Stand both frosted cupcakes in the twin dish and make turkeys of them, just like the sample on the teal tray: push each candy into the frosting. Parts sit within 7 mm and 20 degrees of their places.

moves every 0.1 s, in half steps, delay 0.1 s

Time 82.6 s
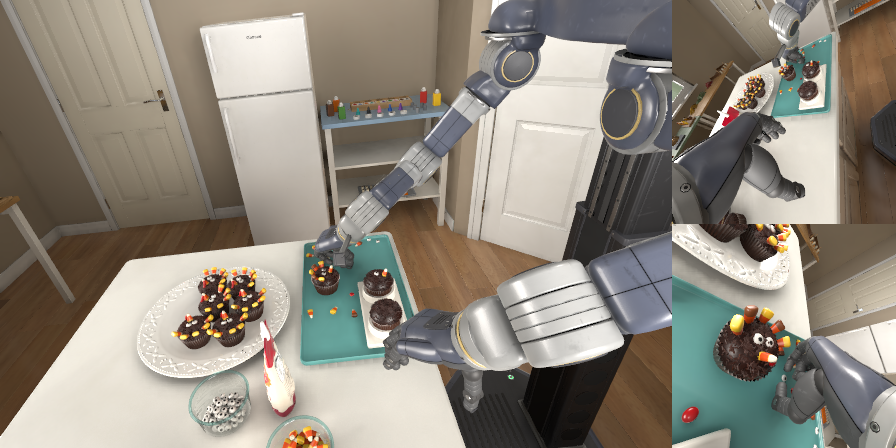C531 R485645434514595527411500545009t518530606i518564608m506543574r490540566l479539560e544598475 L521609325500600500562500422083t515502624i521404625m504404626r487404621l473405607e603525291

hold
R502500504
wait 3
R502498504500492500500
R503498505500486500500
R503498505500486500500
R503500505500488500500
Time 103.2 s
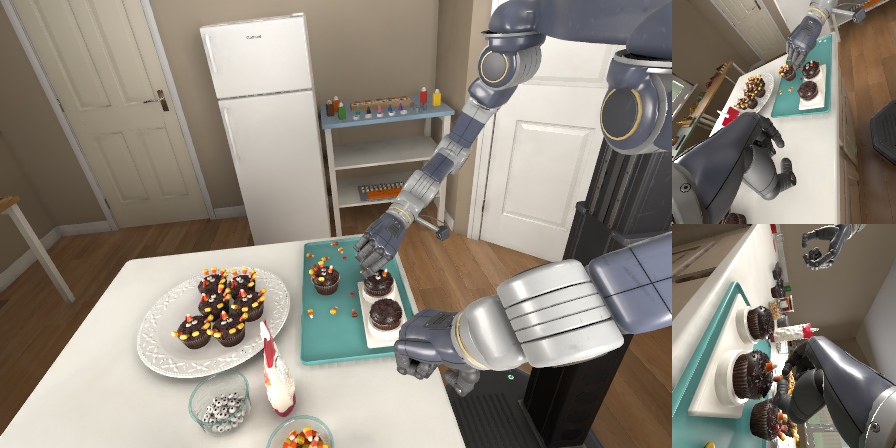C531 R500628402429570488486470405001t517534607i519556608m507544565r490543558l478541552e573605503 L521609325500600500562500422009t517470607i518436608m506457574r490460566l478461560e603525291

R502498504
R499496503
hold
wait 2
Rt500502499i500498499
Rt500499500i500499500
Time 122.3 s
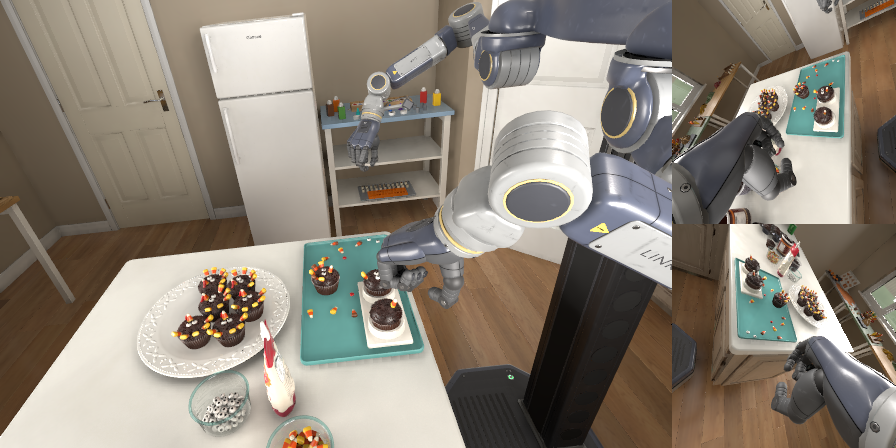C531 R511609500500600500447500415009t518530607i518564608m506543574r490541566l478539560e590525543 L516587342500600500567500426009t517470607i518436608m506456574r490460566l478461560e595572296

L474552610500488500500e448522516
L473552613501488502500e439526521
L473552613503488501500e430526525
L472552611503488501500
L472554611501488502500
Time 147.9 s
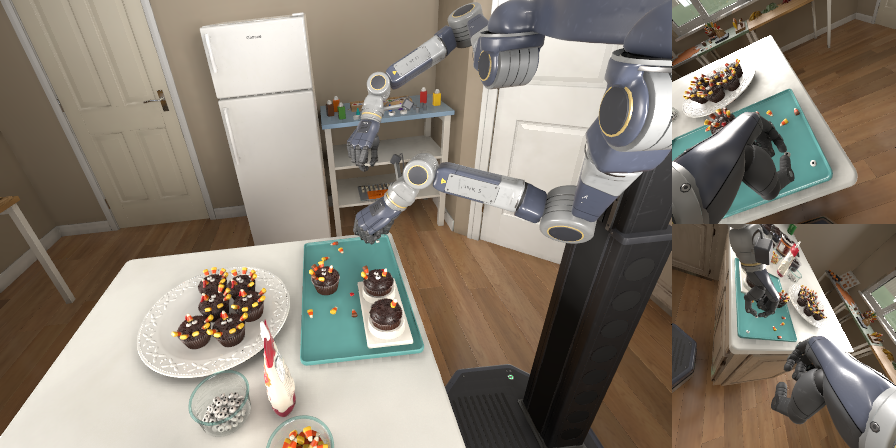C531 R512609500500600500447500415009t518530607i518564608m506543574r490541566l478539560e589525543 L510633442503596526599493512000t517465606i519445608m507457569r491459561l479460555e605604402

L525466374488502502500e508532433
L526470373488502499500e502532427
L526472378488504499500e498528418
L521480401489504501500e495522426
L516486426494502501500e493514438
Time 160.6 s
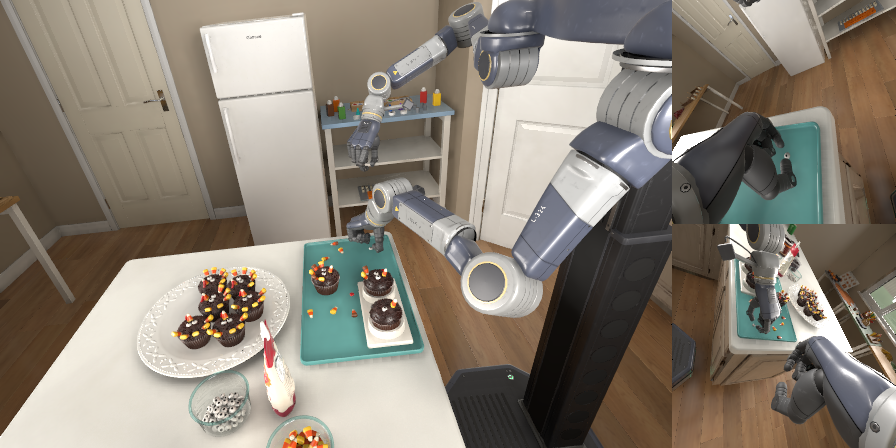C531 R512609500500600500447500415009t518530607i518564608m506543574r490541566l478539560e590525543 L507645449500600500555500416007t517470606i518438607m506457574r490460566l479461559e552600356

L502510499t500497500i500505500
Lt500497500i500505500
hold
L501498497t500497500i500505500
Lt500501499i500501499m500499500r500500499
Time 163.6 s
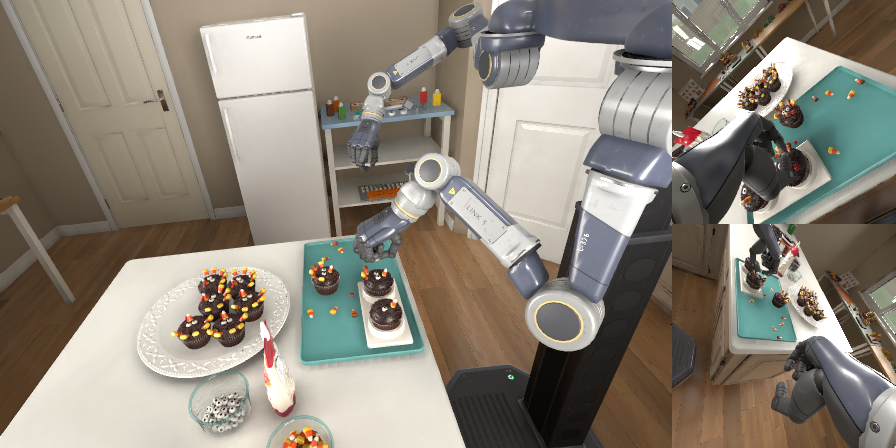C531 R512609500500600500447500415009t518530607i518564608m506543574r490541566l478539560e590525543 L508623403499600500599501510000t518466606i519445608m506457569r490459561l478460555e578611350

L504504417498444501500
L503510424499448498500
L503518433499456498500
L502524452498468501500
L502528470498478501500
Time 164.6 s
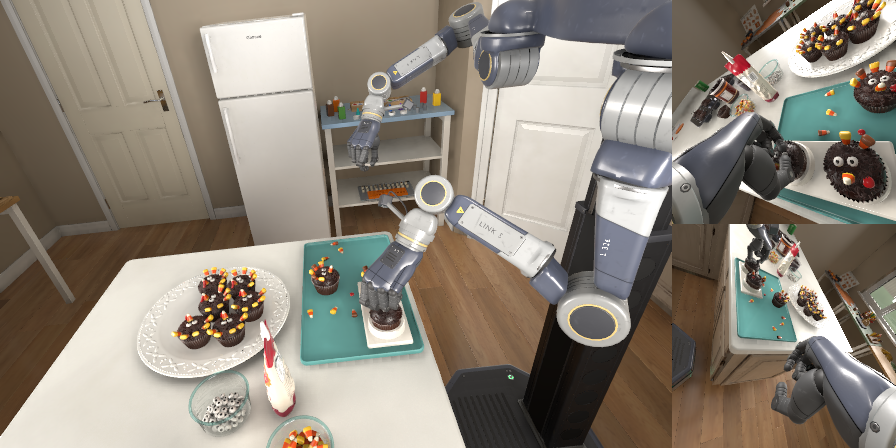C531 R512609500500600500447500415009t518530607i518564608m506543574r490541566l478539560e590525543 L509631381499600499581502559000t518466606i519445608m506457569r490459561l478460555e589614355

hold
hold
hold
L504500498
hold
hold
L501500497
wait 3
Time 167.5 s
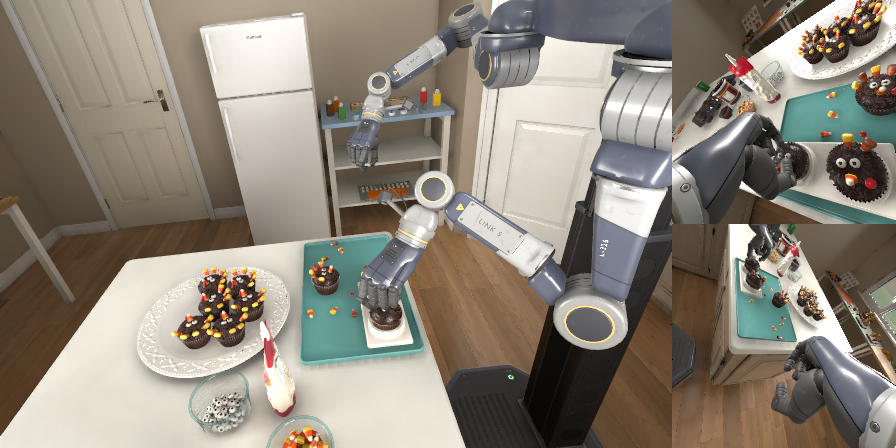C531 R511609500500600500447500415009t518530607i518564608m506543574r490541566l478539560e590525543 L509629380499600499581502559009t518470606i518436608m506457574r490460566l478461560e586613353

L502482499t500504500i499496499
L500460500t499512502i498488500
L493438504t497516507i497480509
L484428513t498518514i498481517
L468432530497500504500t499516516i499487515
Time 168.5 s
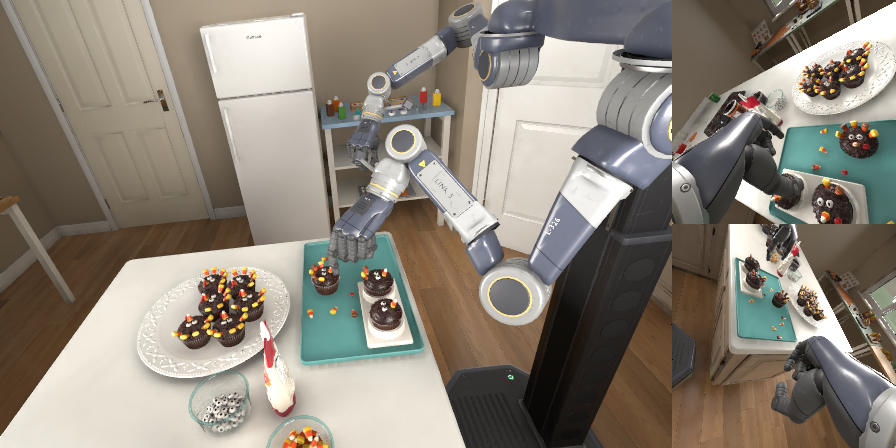C531 R512609500500600500447500415009t518530607i518564608m506543574r490541566l478539560e590525543 L492613395492599493579511561047t516496624i515410625m506457574r490460566l478461560e558604361

L468596526t499501500
L484590513
L496572505
L503548501
L504528500
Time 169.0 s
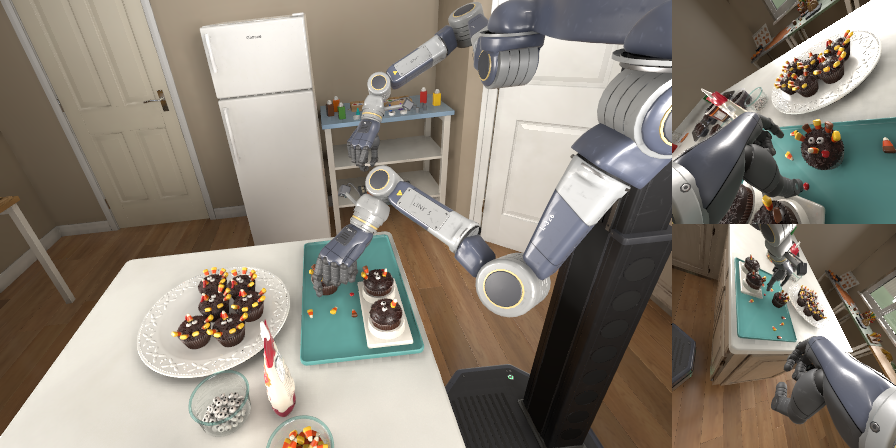C531 R512609500500600500447500415009t518530607i518564608m506543574r490541566l478539560e590525543 L485635401489599491578514561048t515496625i515410625m506457574r490460566l478461560e562606363

hold
L501502497
hold
hold
hold
L504508498
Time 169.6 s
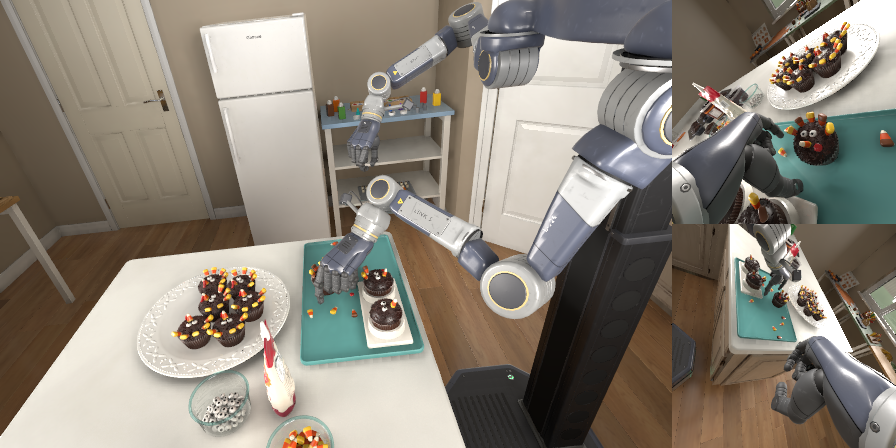C531 R512609500500600500447500415009t518530607i518564608m506543574r490541566l478539560e590525543 L485638401489599492578514561048t515496625i515410625m506457574r490460566l478461560e562607362

L503514496
L502512495
L500504491
L498502483
L494498476
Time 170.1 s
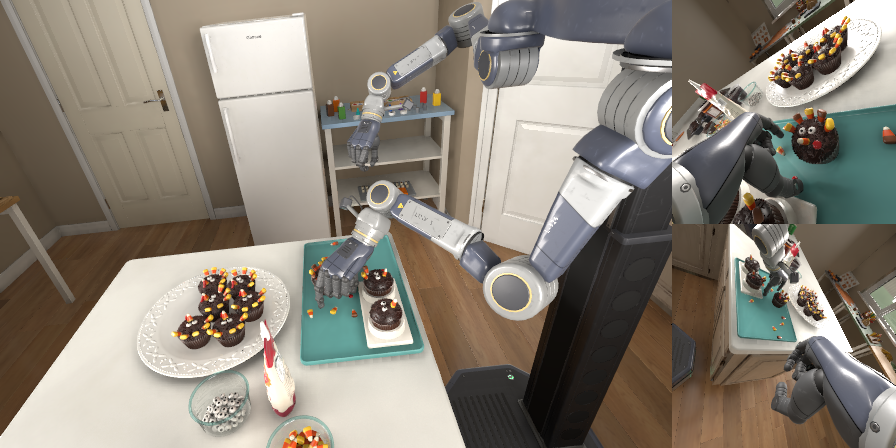C531 R512609500500600500447500415009t518530607i518564608m506543574r490541566l478539560e590525543 L485640399489599492578514561049t515497625i515410625m506457574r490460566l478461560e564607362

L491498471
L491500466
L490500464
L490498464
L491498466e501500484
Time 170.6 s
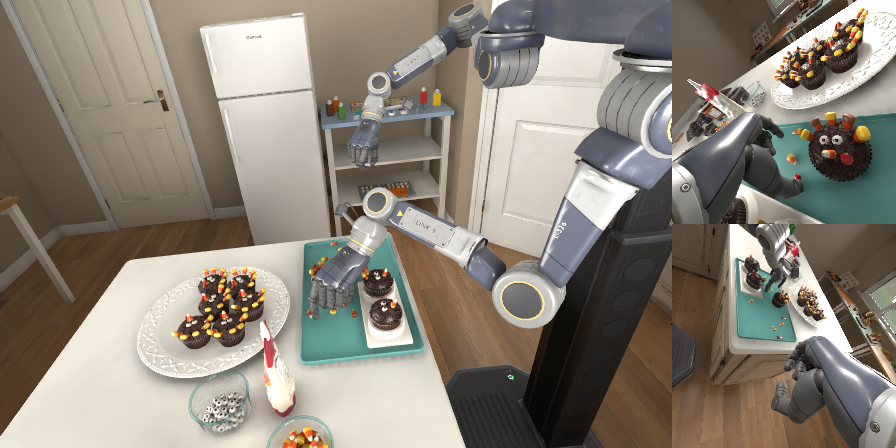C531 R512609500500600500447500415009t518530607i518564608m506543574r490541566l478539560e590525543 L482640391489599492578514561049t515497625i515410625m506457574r490460566l478461560e566608359

L490498467
L489498465
L492498468
L496492479
L500486491
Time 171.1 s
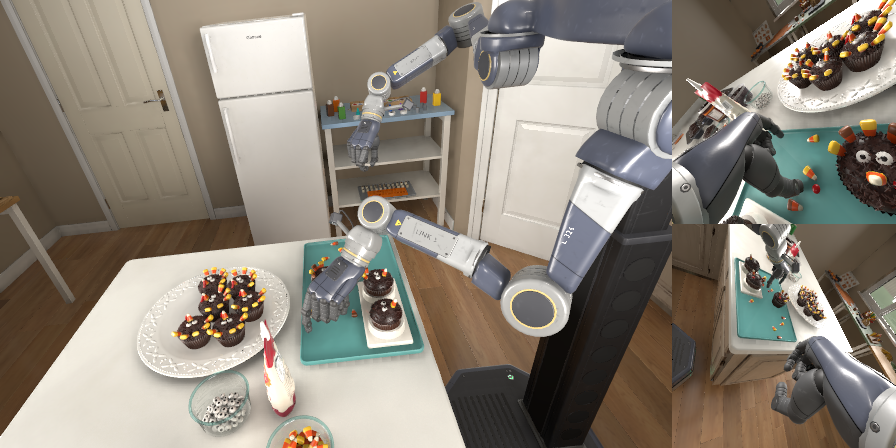C531 R512609500500600500447500415009t518530607i518564608m506543574r490541566l478539560e590525543 L480640383489599492578514561049t515497625i515410625m506457574r490460566l478461560e567609356

L501488497
hold
hold
hold
L504486500500506500500t501496496i500507490
L506474503501514497500t501490489i501512482
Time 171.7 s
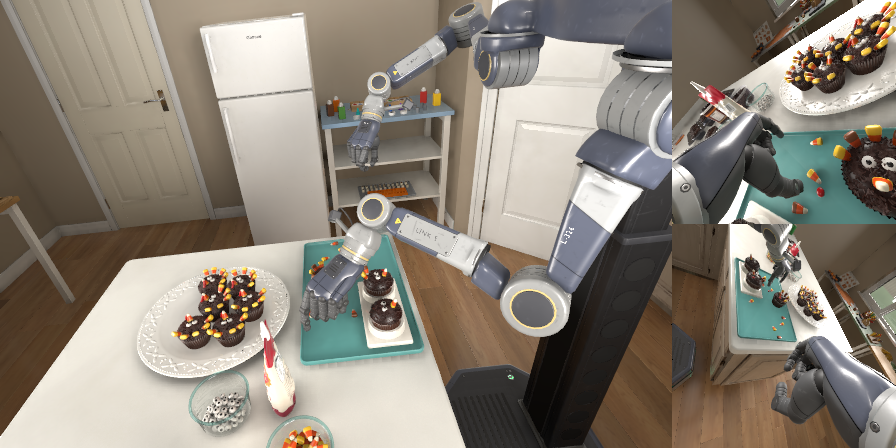C531 R512609500500600500447500415009t518530607i518564608m506543574r490541566l478539560e590525543 L479638383489599492578514561049t515497624i515410625m506457574r490460566l478461560e567609355

L510478511503528494500t501488483i501511484
L516490517506542490500t500491485i501509491
L519502524507554487500t500491491i501510498
L522508529506562486500t500491497i501511500
L520514530503564485500t501488500i500505500
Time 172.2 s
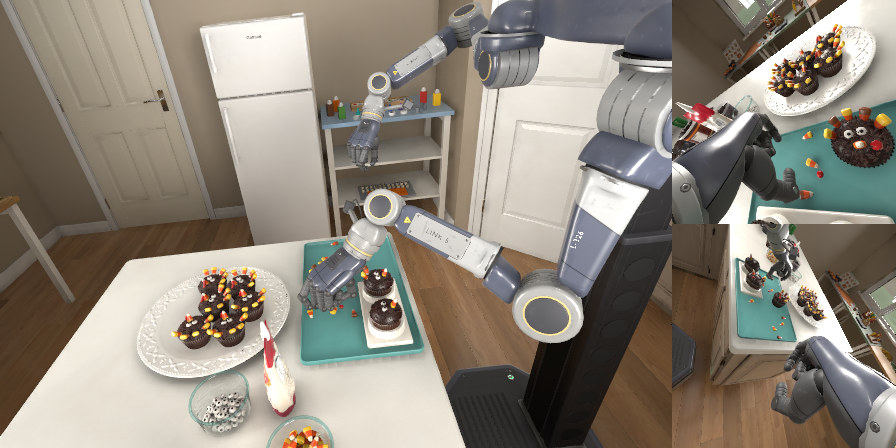C531 R512609500500600500447500415009t518530607i518564608m506543574r490541566l478539560e590525543 L483635389496600499596504529023t516481607i517429608m506457574r490460566l478461560e572610353

L519520528501562484500t501491500i500505500
L517524523500554487500t500503500i500502499
L514528518500540491500t500505499i501504499m500500498r500500498l500500498e495496487
L509528509500524496500t500501500i500502500m500500501r500500501l501500500
L505526502r500500501
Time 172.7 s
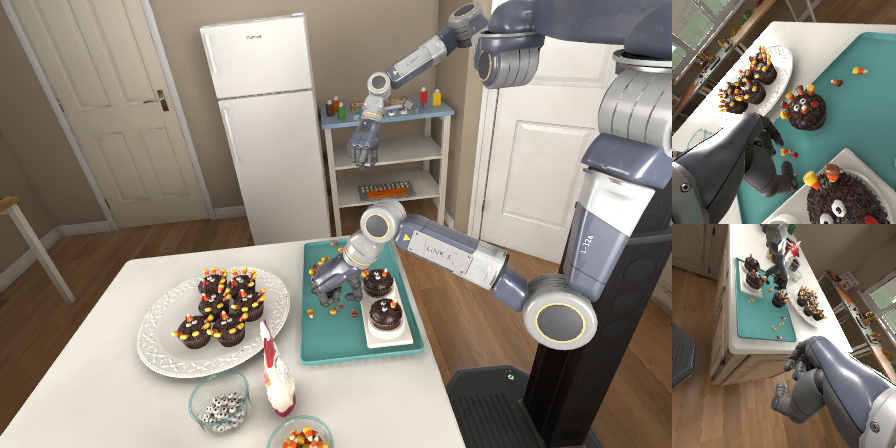C531 R511609500500600500447500415009t518530607i518564608m506543574r490541566l478539560e590525543 L487642395508600498598492482016t517477606i518435607m506457573r490460565l478461559e573610350

L504514500500502500500t501496500r500500501l500500501
L504504498
Lt500498499i500503499m500499498r500500498l500500499
Lt500497500i500501500m500499500r499500500l501500500
Lt500499499i500502499m500500499r500500499
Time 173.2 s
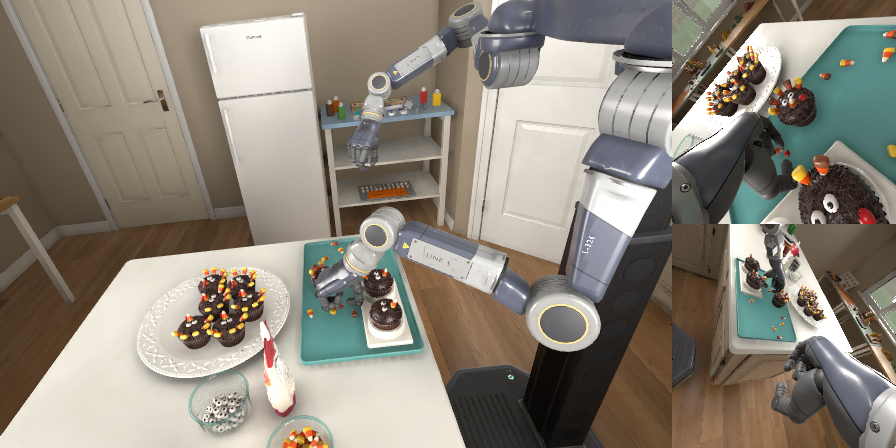C531 R512609500500600500447500415009t518530607i518564608m506543574r490541566l478539560e590525543 L488644396508600498597492479010t517472606i518437608m506456573r490460565l479461559e573610350

Lt500499500i500499500m500500501r500500501l500500501
hold
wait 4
L497508499t500495500i500505500
L496514500
L498510501
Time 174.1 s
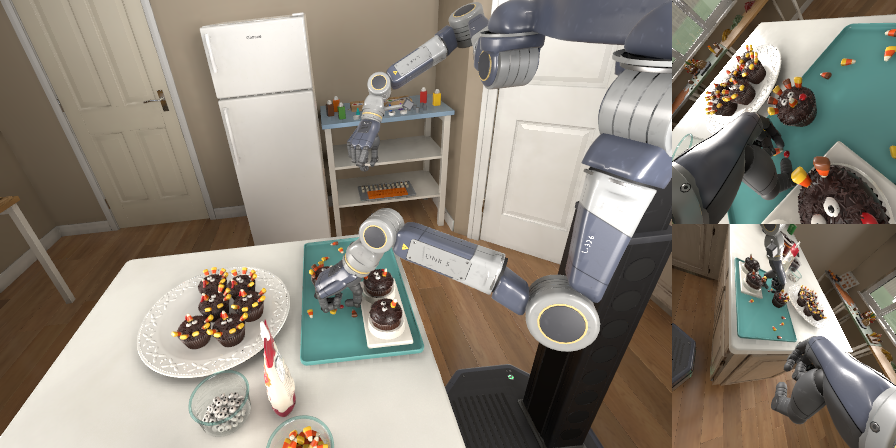C531 R512609500500600500447500415009t518530607i518564608m506543574r490541566l478539560e590525543 L487646396508600498597492479005t517467606i518439608m506456574r490460566l479461560e573610350

Li500505500
Lt500499500i500505500
Lt500499500
Lt500498500i500505500
Lt500500499i500501499m500500499r500500499l500500499
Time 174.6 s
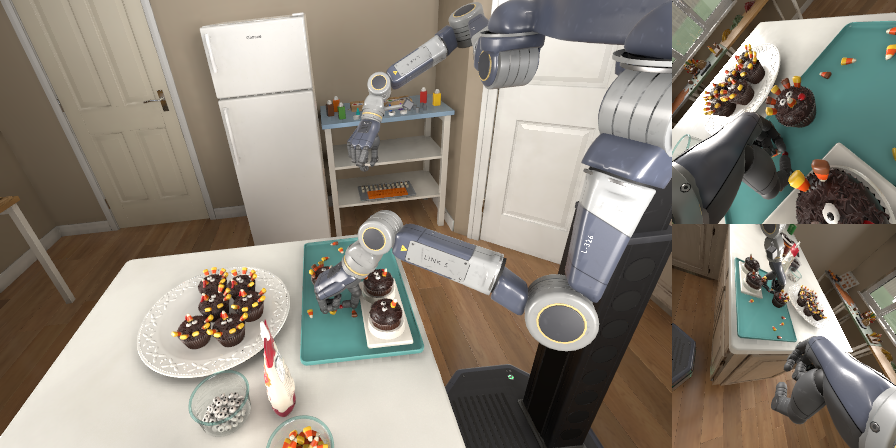C531 R512609500500600500447500415009t518530607i518564608m506543574r490541566l478539560e590525543 L487646396508600498598492479000t517465606i519444608m506456574r490460566l479461560e573610350

L503498496m500500497r500500497l500500497
L503494496t501498499i501503499
L502486499t501497499m500500497r500500497
L502482499i500502500m500500497r500499498l501499498
Lr500499498
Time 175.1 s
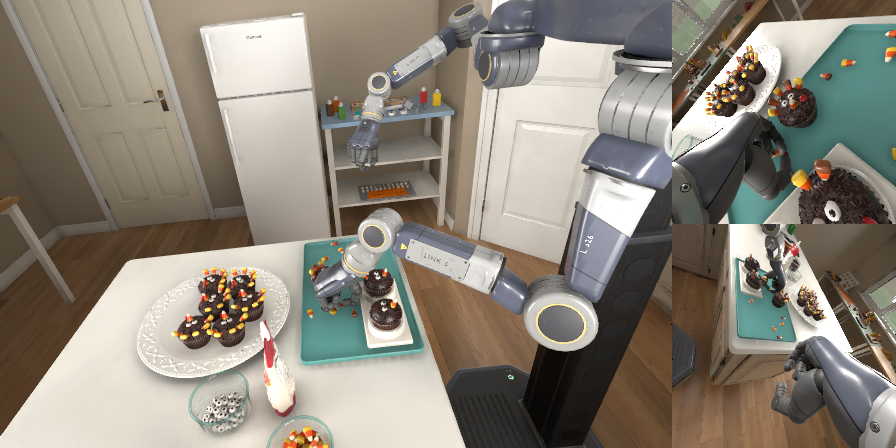C531 R512609500500600500447500415009t518530607i518564608m506543574r490541566l478539560e590525543 L487644396508600498598492479000t518466606i519445608m506456570r490460562l478461557e572610350

Lm500500498
Lr500499499l500500499
hold
L503496496
L505482497
L511466494500502500500
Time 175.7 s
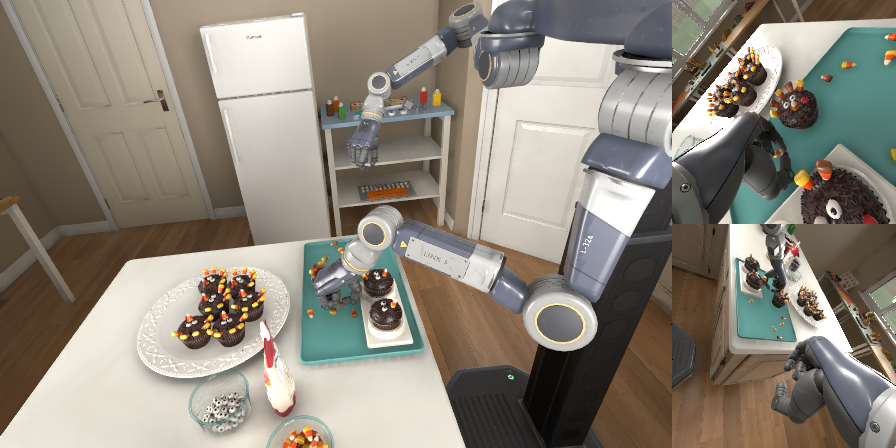C531 R512609500500600500447500415009t518530607i518564608m506543574r490541566l478539560e590525543 L487643396508600498597492479000t518466606i519445608m506456568r490459561l479460555e572610350

L528454485498504501500
L551446476496506502500
L573446466493508504500
L584450458492510506500
L584464458494512505500
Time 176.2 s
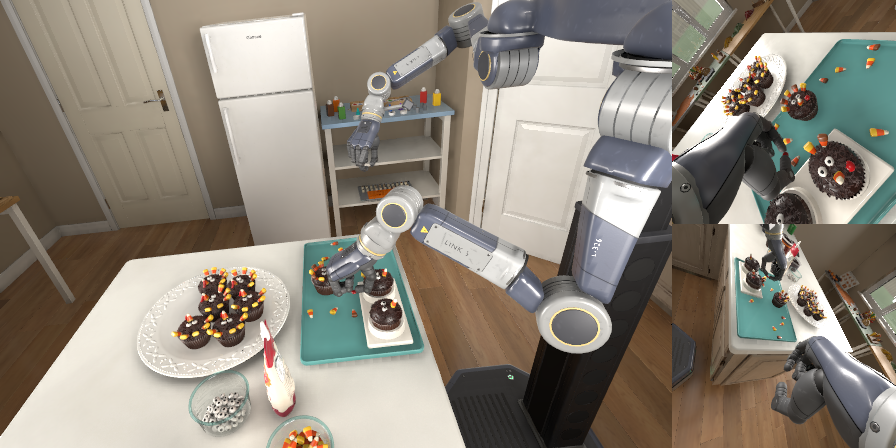C531 R512609500500600500447500415009t518530607i518564608m506543574r490541566l478539560e590525543 L499630390505600494596494475000t518466606i519445608m506456568r490459561l479460555e584613352

L574482461495510503500
L550506470494506501500
L524524481496504500500
L508526489
L502520495
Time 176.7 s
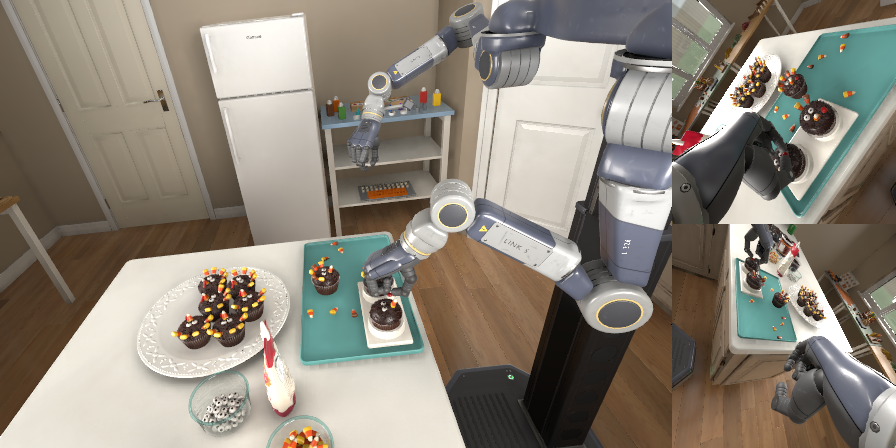C531 R512609500500600500447500416009t518530607i518564608m506543574r490541566l478539560e590525543 L512630383502599490595495468000t518466606i519445608m506456568r490459561l479460555e601615363

L503512496
hold
hold
L502498499
Lt500498499
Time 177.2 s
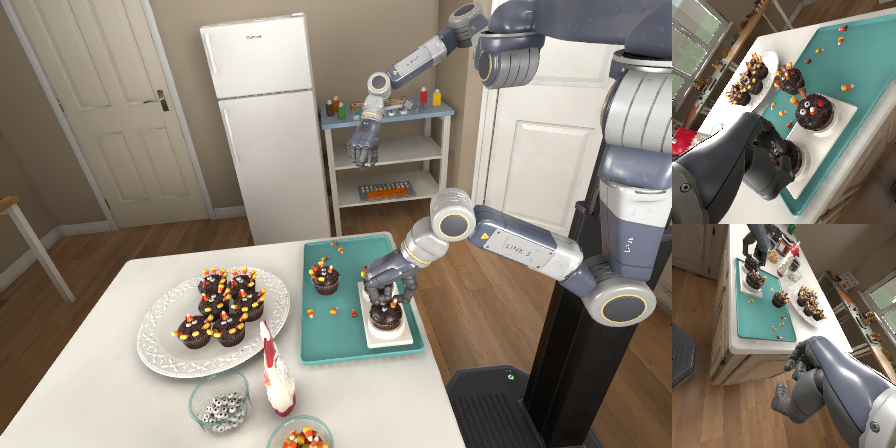C531 R512609500500600500447500415009t518530607i518564608m506543574r490541566l478539560e590525543 L512632382502599490595495468000t518466606i519445608m506456568r490459561l479460555e602615364

Lt500499500i500501500
Lt500501500i500499500
Lt500502500i500498500
Lt500504500i499496500
Lt500506501i499492500m500500502r500500502l500500501
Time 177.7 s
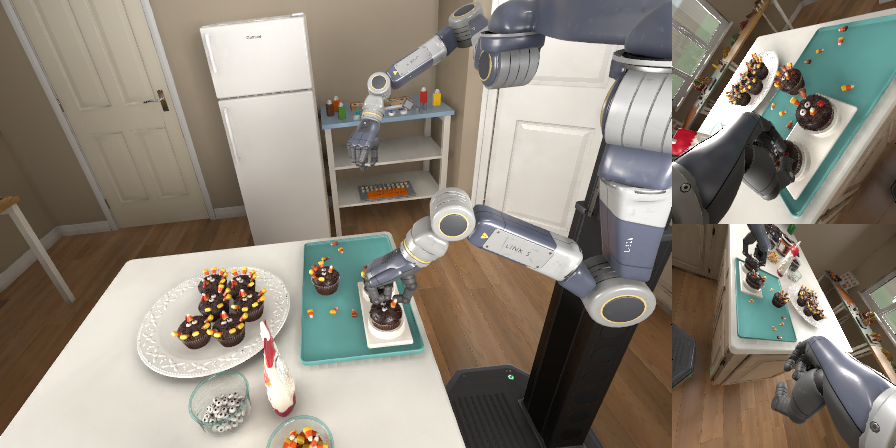C531 R512609500500600500447500415009t518530607i518564608m506543574r490541566l478539560e590525543 L512632383502599490595495468002t517467606i519444608m506456568r490459561l479460555e602615364

Lt500503500m500501503l500501502
Lm500501503l501501503
Lm500500503r500500502
Lm500499503l500500502
Lr500500502
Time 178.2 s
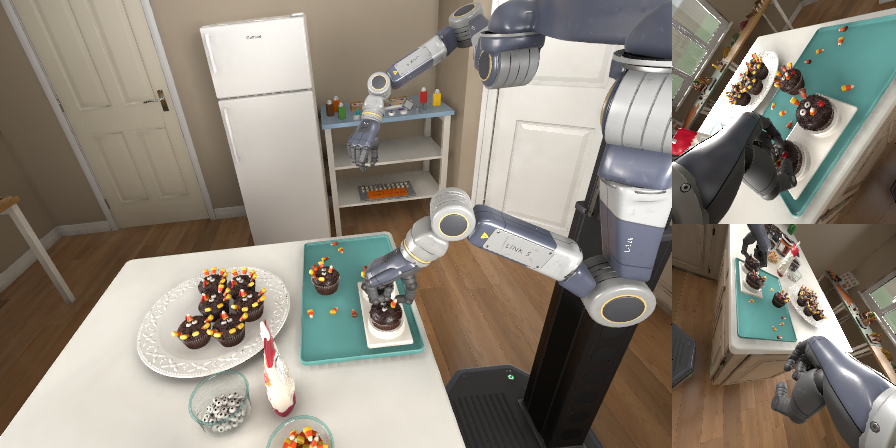C531 R512609500500600500447500415009t518530607i518564608m506543574r490541566l478539560e590525543 L512632383502599490595495468010t517471607i518436608m506457573r490459564l479461558e602615364

L504498498l500500501
L505496497r500501501
L506486499
L505472504r500501501
L503456519
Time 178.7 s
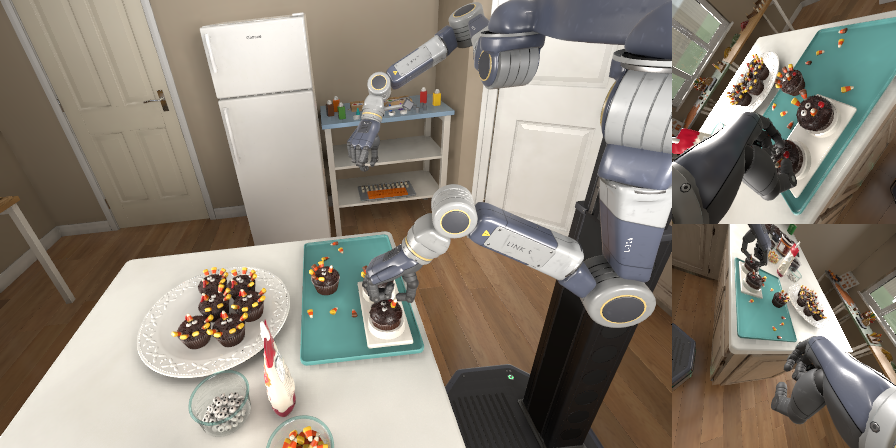C531 R512609500500600500447500415009t518530607i518564608m506543574r490541566l478539560e590525543 L513629383502599490595495468010t517471606i518436608m506456574r490460565l479461559e600615363

L500450538502502499500
L495464568503510496500
L490486593505518493500e403482452
L488510601507524492500e410478470
L488528601507524492500
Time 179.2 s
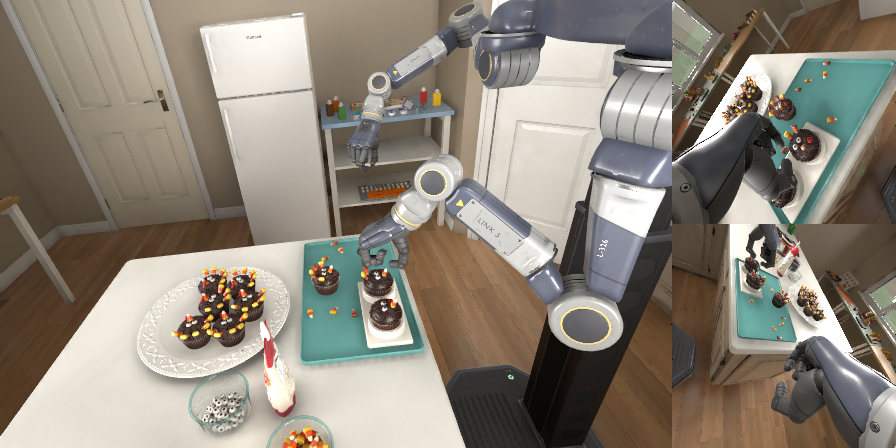C531 R511609500500600500447500415009t518530607i518564608m506543574r490541566l478539560e590525543 L510622403505600492590492457010t517471606i518436608m506456574r490460566l479461559e578612351

L490550593507520492500
L492566576506514495500
L496572549
L500568525
L502554508
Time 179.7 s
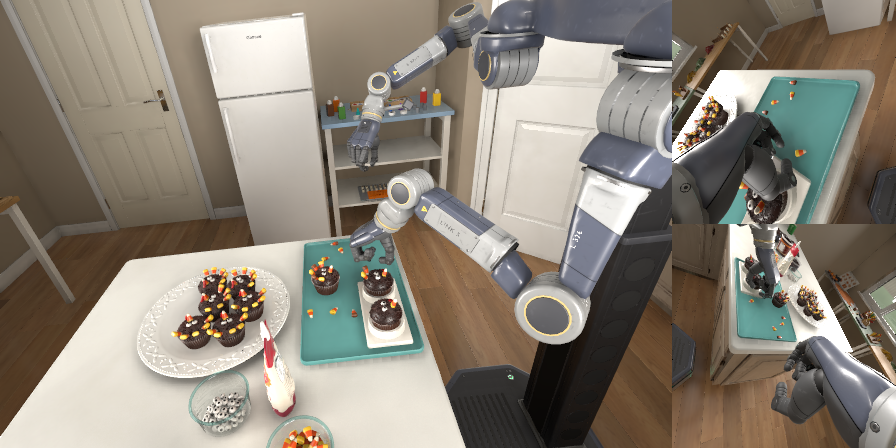C531 R512609500500600500447500415009t518530607i518564608m506543574r490541566l478539560e590525543 L508639421509599494585489448010t517471606i518436608m506456574r490460566l479461559e573611353

L502534499
L501516497
hold
hold
hold
hold
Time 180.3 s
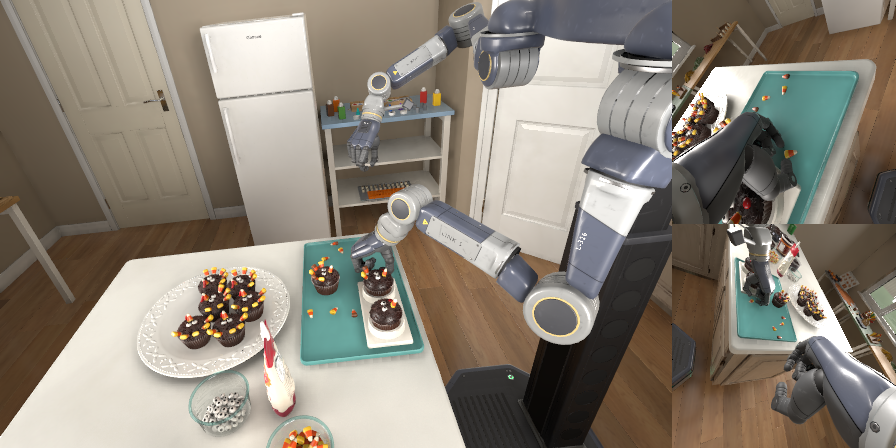C531 R512609500500600500447500415009t518530607i518564608m506543574r490541566l478539560e590525543 L508644421509599495585490448010t517471606i518436608m506456574r490460566l479461559e576612354

L500508500t500495500i501506500
L499516503
L501514502
Li500506500
Lt500498500i500506500
